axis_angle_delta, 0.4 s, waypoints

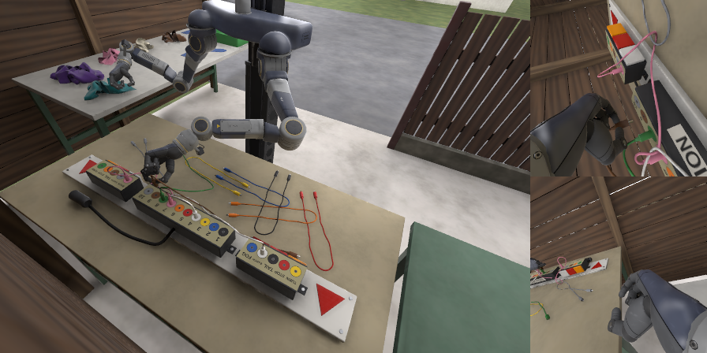R 400 -430 921, 7 82 -57, 100 -9 0, 11, tips 18 28 107, 18 66 108, 6 44 74, -9 40 66, -21 39 59. L 660 212 907, 76 47 -46, -52 85 0, 1, tips 18 -36 106, 18 -58 107, 7 -45 63, -10 -43 56, -22 -42 51. Base. Camera 861 804 1482, -57 -43 -70, -65 76 6

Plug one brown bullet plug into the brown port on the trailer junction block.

right position: -0.1 0.0 0.0; rotation: 0.95 -0.30 -0.12 0.1; gripper: 1.2; thumb: 0.0 -0.1 0.0; index: 0.0 0.0 0.0; middle: -0.1 0.0 0.0; ring: 0.0 0.0 0.0; little: 0.0 0.0 0.0
left position: 0.9 0.2 -1.4; rotation: -0.85 -0.20 0.48 0.5; gripper: 0.0; thumb: 0.0 -0.5 -0.2; index: 0.1 0.5 -0.2; middle: 0.0 0.1 0.1; ring: 0.0 0.0 0.0; little: 0.1 0.1 0.1
base: 0.0 0.0 0.0
